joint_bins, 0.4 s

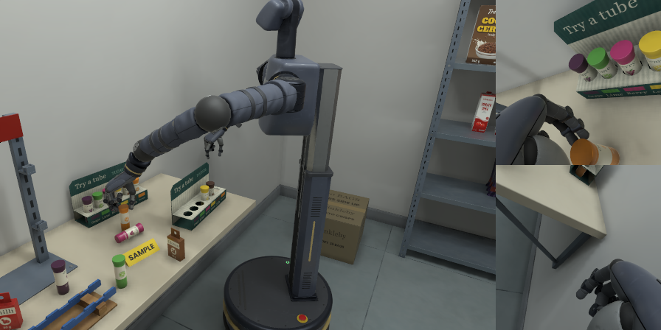R joints -39 53 7 127 52 -45 -12, 321 -300 843, 0 0 -100, 83 57 0, 34, tips 15 13 124, 15 80 125, 7 43 75, -10 40 66, -21 39 59. L joints 91 47 -123 88 -125 40 -116, 611 297 892, -8 6 -100, -100 0 8, 31, tips 15 -22 125, 24 -67 126, 7 -68 125, -10 -40 66, -21 -39 59. Torso joints 764. Base. Camera 285 1366 1502, -7 -92 -39, -100 7 4

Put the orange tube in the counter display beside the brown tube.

128 128 128 128 128 128 128 90 128 128 128 128 128 128 128 128 128 128 128 128 128 128 128 129 129 128 129 128 129 128 35 128 123 127 128 130 127 128 129 127 128 128 127 128 128 128 128 128 128 128
